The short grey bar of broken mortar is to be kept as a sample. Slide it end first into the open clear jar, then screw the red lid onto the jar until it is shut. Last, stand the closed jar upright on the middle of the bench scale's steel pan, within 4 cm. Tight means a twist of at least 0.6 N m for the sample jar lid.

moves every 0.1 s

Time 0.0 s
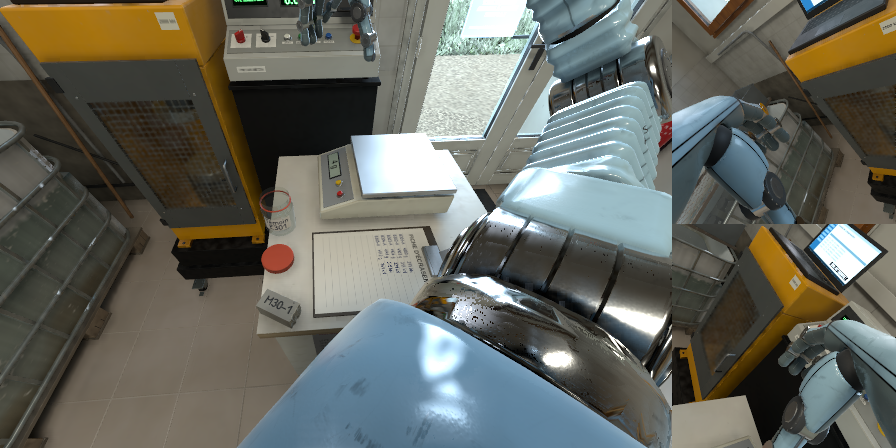C549 R503531375500600500425500566108t516523626i525655627m507655627r489656622l472656603e583533326 L403509332500600500575500434108t516477626i525345627m506345627r489344622l472344603e410499243

L500500499
R500497499 L500496499e500502503
R501489499e495499505 L500489499e501502507
R501481499e491495508 L501481499e503498510
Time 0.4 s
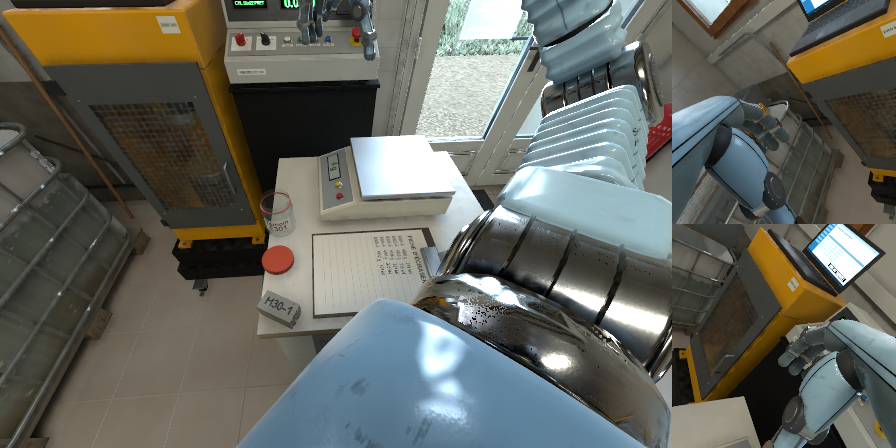C549 R503531375500600500425500566108t516523626i525655627m507655627r489656622l472656603e582536328 L403508333500600500575500434108t516477626i525345627m506345627r489344622l472344603e410502245

R500476499e492487507 L501477499e505493510
R500475499e493483505 L500475499e506491510
R500477499e494484505 L499477500e506491509
R499482500e495488504 L499484500e504493508
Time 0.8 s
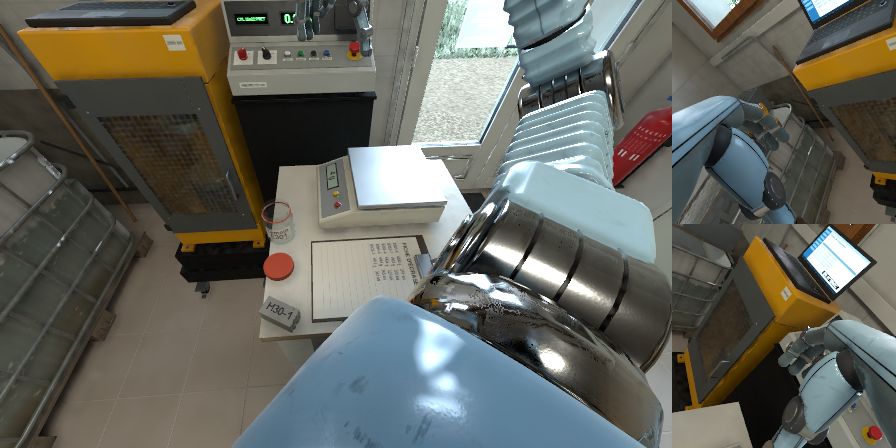C549 R501530376500600500425500566108t516523626i525655627m507655627r489656622l472656603e577539332 L401507334500600500575500434108t516477626i525345627m506345627r489344622l472344603e411508251

R499491500e495496503 L499492500e503501508
R499498500e496501502 Le502505505
L500501500
hold
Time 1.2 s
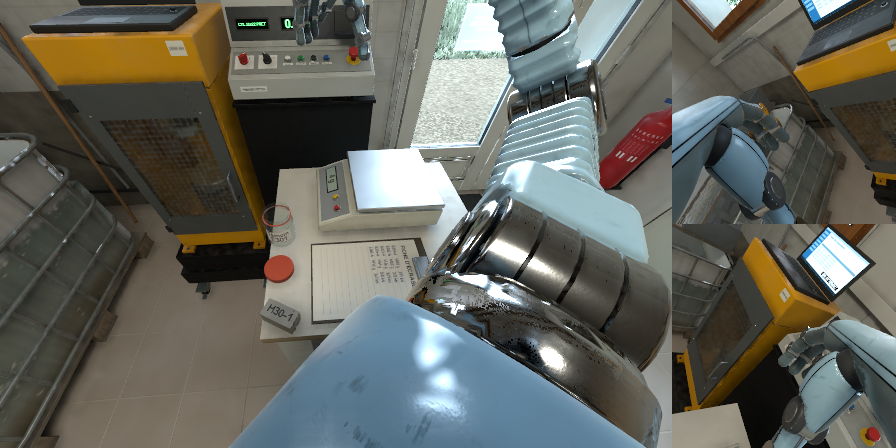C549 R501531377500600500425500566108t516523626i525655627m507655627r489656622l472656603e576540333 L401509334500600500575500434108t516477626i525345627m506345627r489344622l472344603e411511253

hold
hold
hold
Rr500488503l500497502
Rr499453501l502470515
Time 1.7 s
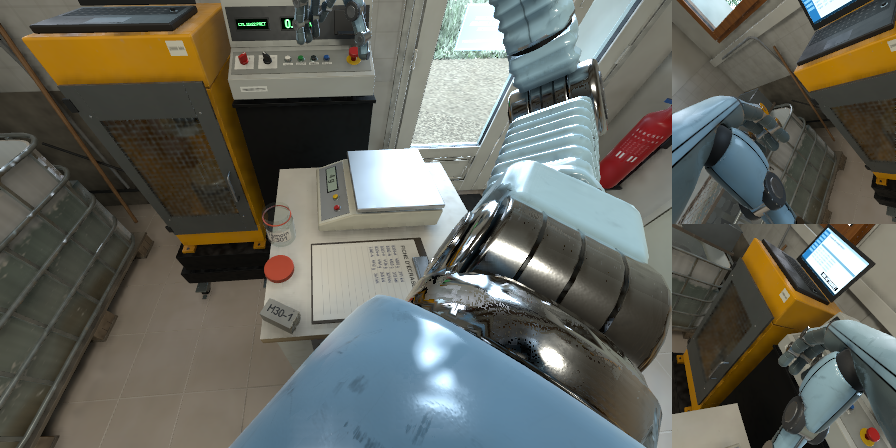C549 R501531377500600500425500566108t516523626i525655627m507655627r489647625l472652606e576540333 L401509334500600500575500434108t516477626i525345627m506345627r489344622l472344603e411511253

Ri501500500r500422477l507429508
Rr502427450l509414472
Rr502460454l504443448
Rr501488478l502480459
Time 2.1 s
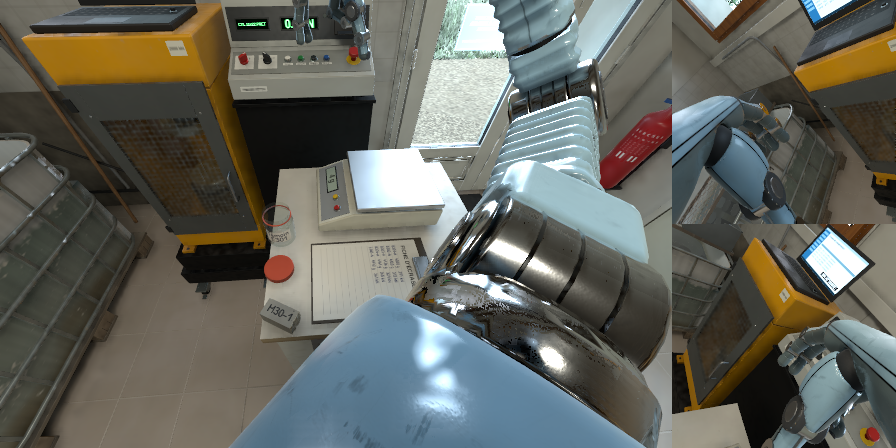C549 R501531377500600500425500566108t516522627i526655627m507655627r490565577l479561575e576540333 L401509334500600500575500434108t516477626i525345627m506345627r489344622l472344603e411511253

Rr501499496l500499481
Rr501499497l501499493
Rl501500495
Rt500501500i500499500m500499500r500499496 Lt500499500i500501500m500501500r500501500l500501501
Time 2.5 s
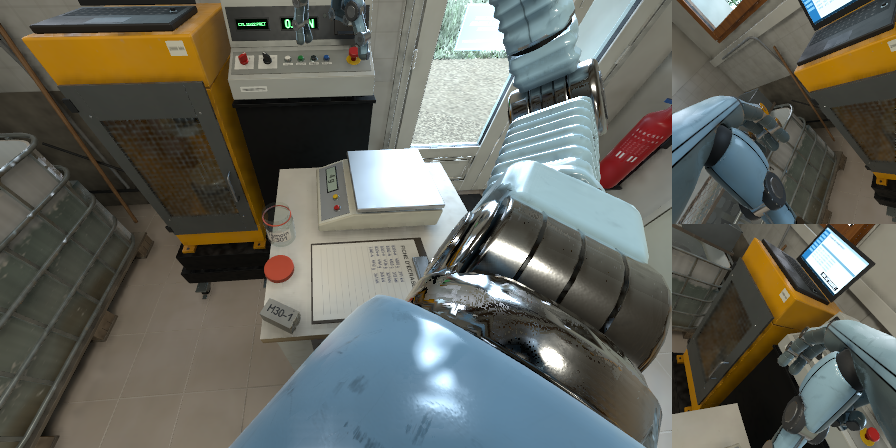C549 R501531377500600500425500566108t516523626i526655627m507655627r491563574l479561563e576540333 L401509334500600500575500434108t516477626i525345627m506345627r489344622l472344603e411511253

R498504495501497500500t500508502i500488500m500488500 L501505502501501498500t500495500i500505500m500505500r500505500l500503502
R494511489502493501500t500510502 L504513505503502496500i500505500l500503502
R489521482504488501500t500510500i500488500m500488500 L506524510506503493500t500499500i500501500m500501500r500504500l500502501
R485530475506483501500t500511499i500488500m500488500 L508534515509504490500t500495501i500503501m500502500
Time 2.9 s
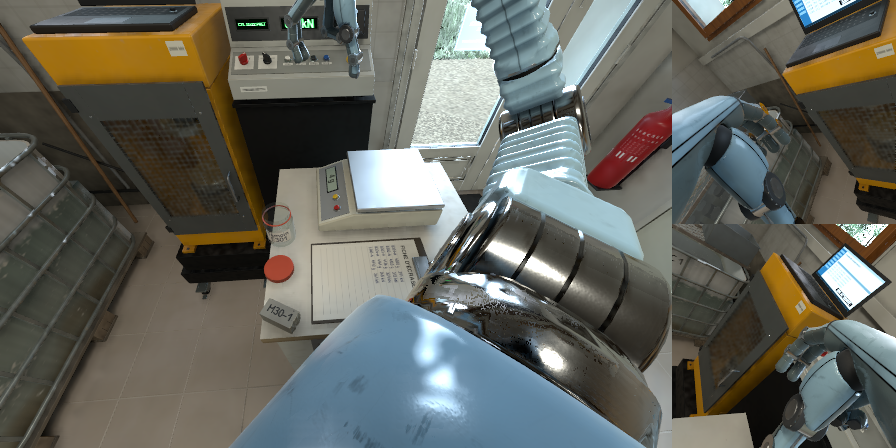C549 R497538371499600505417496555090t516534628i526641627m506641627r491563572l479561563e575547332 L403516338508599506572499431108t516473626i525349627m506349627r489349622l472348605e409517253

R482535470507480502500t500510499i500495500m500495500 L510541517511505488500t500499500i500501500m500501500
R481537468507479502500i500495500m500495500 L511545517511506487500t500495501i500504501m500502501
R481538467507478501500 L512546515511506487500t500501499i500500499m500501500l501502502
R481539467507478501500t500504499 L513547514511506487500
